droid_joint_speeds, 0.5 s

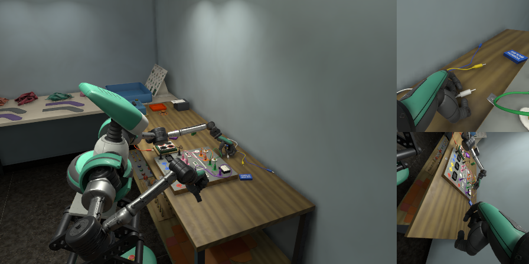R joints 120 95 -80 123 121 -72 -63, 437 -290 1005, 43 -4 -90, 9 100 0, 13, tips 18 27 106, 17 67 108, 6 43 74, -10 40 67, -21 39 60. L joints 69 42 -30 52 81 -67 -8, 697 346 805, -6 -47 -88, -99 12 0, 12, tips 17 -28 107, 17 -67 108, 6 -43 74, -10 -40 66, -21 -39 59. Torso joints 149. Base. Camera 309 -1164 1667, 12 90 -41, 99 -13 0

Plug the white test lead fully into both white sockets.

[0.00, -0.01, 0.00, 0.00, 0.00, 0.00, 0.00, 0.86, 0.000, 0.000, 0.000, 0.000, 0.000, 0.000, 0.000, 0.000, 0.000, 0.000, 0.000, 0.000, 0.000, 0.000, 0.000, -0.01, -0.03, 0.00, -0.06, 0.00, 0.02, -0.05, 0.87, -0.001, 0.002, -0.001, 0.000, 0.000, 0.000, 0.000, 0.000, 0.000, 0.000, 0.000, 0.000, 0.000, 0.000, 0.000, 0.000, 0.000, 0.000, 0.000]
